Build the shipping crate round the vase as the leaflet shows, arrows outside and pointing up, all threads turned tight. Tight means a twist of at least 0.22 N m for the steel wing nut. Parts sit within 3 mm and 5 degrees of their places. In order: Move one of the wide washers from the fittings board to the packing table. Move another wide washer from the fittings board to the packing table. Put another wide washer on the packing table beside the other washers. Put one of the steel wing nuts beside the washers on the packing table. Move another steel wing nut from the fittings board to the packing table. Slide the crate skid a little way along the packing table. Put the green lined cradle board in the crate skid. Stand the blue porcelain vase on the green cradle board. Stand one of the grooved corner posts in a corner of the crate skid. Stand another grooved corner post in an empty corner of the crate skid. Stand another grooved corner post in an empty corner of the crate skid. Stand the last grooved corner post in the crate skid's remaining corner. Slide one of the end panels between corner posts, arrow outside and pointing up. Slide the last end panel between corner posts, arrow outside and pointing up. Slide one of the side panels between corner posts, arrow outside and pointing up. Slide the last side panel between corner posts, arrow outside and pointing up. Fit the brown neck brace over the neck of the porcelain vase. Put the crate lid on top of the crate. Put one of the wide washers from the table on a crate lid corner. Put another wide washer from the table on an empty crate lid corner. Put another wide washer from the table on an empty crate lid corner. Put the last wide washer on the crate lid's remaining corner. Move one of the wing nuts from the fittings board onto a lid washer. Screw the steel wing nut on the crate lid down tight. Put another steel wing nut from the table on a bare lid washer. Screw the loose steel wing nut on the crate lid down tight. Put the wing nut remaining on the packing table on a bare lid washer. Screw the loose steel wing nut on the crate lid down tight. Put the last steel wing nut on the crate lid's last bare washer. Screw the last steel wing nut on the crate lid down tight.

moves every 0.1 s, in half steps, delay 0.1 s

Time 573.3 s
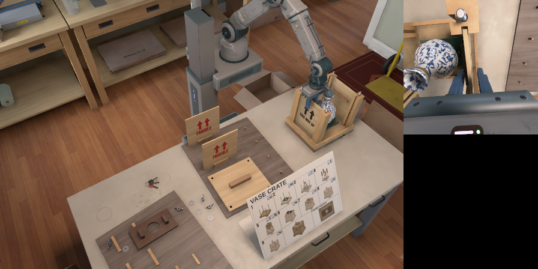C550 R616789528500600501414501450026e573676582

R485426500500506500500
R467434500500514500500
R438456501500526500500
R416476503500536500508
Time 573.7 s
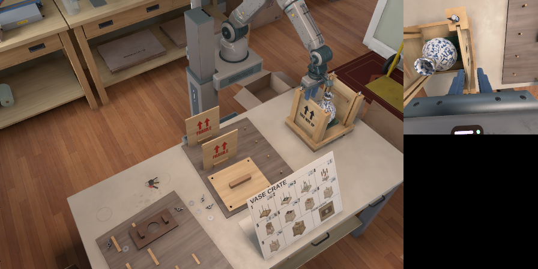C550 R609774528501600501409501459026e566668590

R402490504500540500500
R398496503500544500500
R391500503500546500500
R387502504500546502500
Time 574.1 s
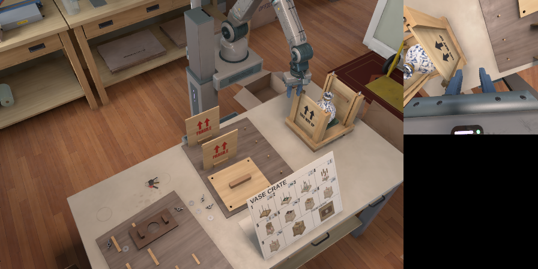C550 R591772529501600500401501485034e559664594

R387504504500546502500
R391504503500546500500
R391504501500548500500
R387502504500548500500
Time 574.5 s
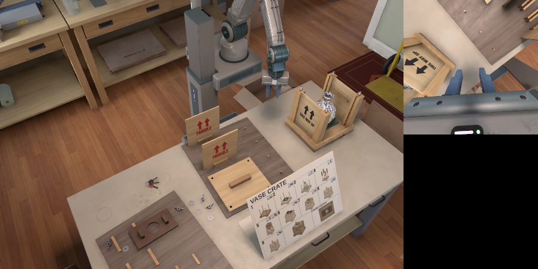C550 R567773529501600500402501519034e552660597

R389502503500546502500
R391502503500546502500
R389504503500546502500e468496498
R387502504500548500500
